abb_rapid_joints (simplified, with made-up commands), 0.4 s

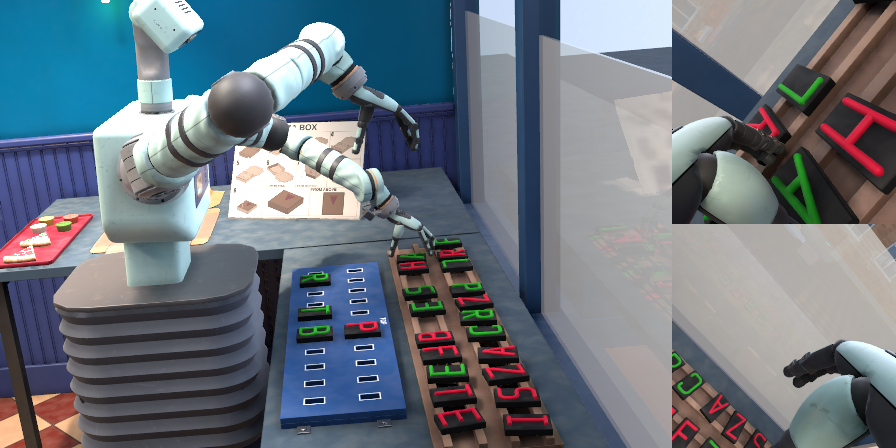R joints 107 76 -71 122 -126 100 -139, 440 -176 427, 0 0 -100, 100 0 0, 81, tips 13 -10 103, 18 89 104, 3 90 105. L joints 45 67 -66 91 56 -42 59, 522 344 38, -1 0 -100, -100 10 1, 81, tips 13 9 104, 18 -88 105, 3 -88 105. Torso joints 308. Base. Camera 349 -1604 743, 0 95 -30, 100 -2 -8
T_ROB_R: MoveAbsJ [107.4,76.5,-71.4,122.1,-126.2,99.7,-139.1], v10, fine, tool0;
T_ROB_R: g_MoveTo 80.6;
T_ROB_R: Set_thumb [12.6,-10.3,103.3];
T_ROB_R: Set_index [17.8,89.0,104.3];
T_ROB_R: Set_middle [3.4,89.6,105.3];
T_ROB_L: MoveAbsJ [44.8,67.4,-65.9,90.9,55.8,-41.6,58.8], v10, fine, tool0;
T_ROB_L: g_MoveTo 80.6;
T_ROB_L: Set_thumb [12.8,9.1,103.7];
T_ROB_L: Set_index [18.0,-87.9,104.7];
T_ROB_L: Set_middle [3.1,-88.2,105.1];
Set_torso [308.1];
Set_base [0.0,0.0,0.0];

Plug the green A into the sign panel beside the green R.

T_ROB_L: MoveAbsJ [44.3,66.6,-65.8,89.9,54.9,-40.8,58.7], v20, fine, tool0;
T_ROB_L: Set_thumb [12.8,8.3,104.0];
T_ROB_L: Set_index [18.0,-87.9,104.9];
T_ROB_L: Set_middle [3.1,-88.4,105.0];
Set_base [-0.2,0.1,0.0];
